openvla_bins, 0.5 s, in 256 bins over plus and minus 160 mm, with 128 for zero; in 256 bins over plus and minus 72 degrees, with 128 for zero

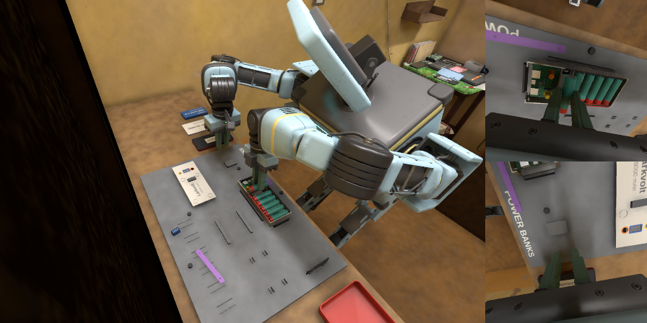R -70 -62 917, -5 73 69, -84 35 -42, 19. L 50 71 820, -3 88 48, 53 42 -73, 17. Base. Camera 1483, 5 -73 -68

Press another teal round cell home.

128 128 128 128 128 128 44 129 136 136 129 129 126 0 128 128 128
